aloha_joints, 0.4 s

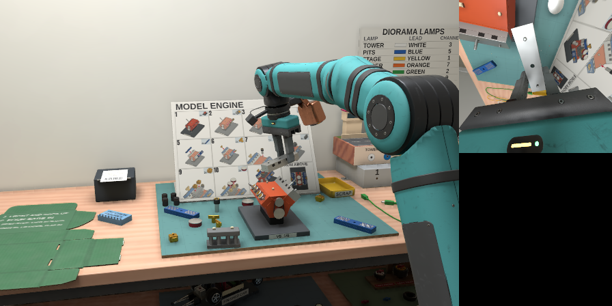R joints -27 20 73 -11 88 73, 792 319 152, 6 -18 -98, 73 68 -8, 30. Camera -433 289 473, 96 15 -24, 15 -99 -1
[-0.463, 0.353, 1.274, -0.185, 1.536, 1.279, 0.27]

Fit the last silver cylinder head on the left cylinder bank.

[-0.621, 0.337, 1.272, -0.442, 1.663, 0.882, 0.19]
